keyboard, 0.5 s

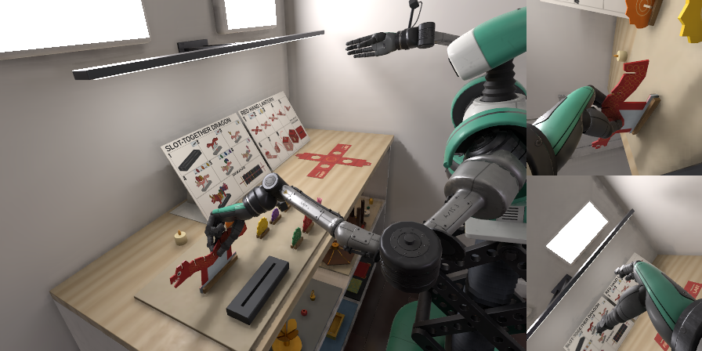R 313 88 1171, -99 14 -8, -7 2 100, 96, tips 15 -12 123, 21 106 124, 4 106 125, -13 107 122, -28 104 102. L -165 497 630, -44 72 -55, 82 7 -57, 1, tips 15 -37 125, 23 -52 126, 6 -52 126, -10 -40 66, -21 -39 60. Base. Camera 580, -4 43 90, 100 10 0

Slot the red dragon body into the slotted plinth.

L> d5 r37 s4 x1 thumb 0 -7 -2 index -1 3 -1 middle -1 4 -2 ring 0 -1 -5 little 1 -1 -3
